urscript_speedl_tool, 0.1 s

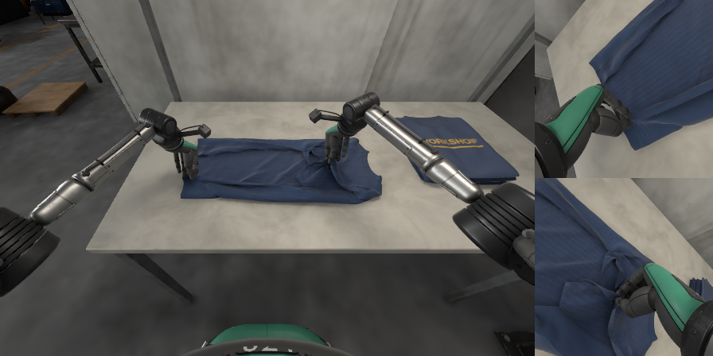R 205 481 501, 0 97 -26, 0 26 97, 0, tips 16 35 124, 21 49 125, 3 44 124, -13 47 122, -28 49 109. L -241 508 456, 0 94 -34, -1 -34 -94, 0, tips 16 -35 125, 22 -49 125, 8 -51 125, -12 -47 122, -28 -49 110. Base. Head 0 45. Camera 550, 0 76 65, 100 0 0

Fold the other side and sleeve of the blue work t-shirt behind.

speedl(in_tool([0.000, 0.028, 0.060, 0.00, 0.00, 0.00]), a=5) # right
rq_move(255) # right
set_thumb([0.000, 0.000, 0.000]) # right
set_index([0.000, 0.000, 0.000]) # right
set_middle([0.000, 0.000, 0.000]) # right
set_ring([0.000, 0.000, 0.000]) # right
set_little([0.000, 0.000, 0.000]) # right
speedl(in_tool([-0.001, -0.018, 0.024, 0.00, 0.00, 0.00]), a=5) # left
rq_move(254) # left
set_thumb([0.000, 0.000, 0.000]) # left
set_index([0.000, 0.000, 0.000]) # left
set_middle([0.000, 0.000, 0.000]) # left
set_ring([0.000, 0.000, 0.000]) # left
set_little([0.000, 0.000, 0.000]) # left
set_base([0.000, 0.000, 0.00])
set_head([0.00, 0.00])
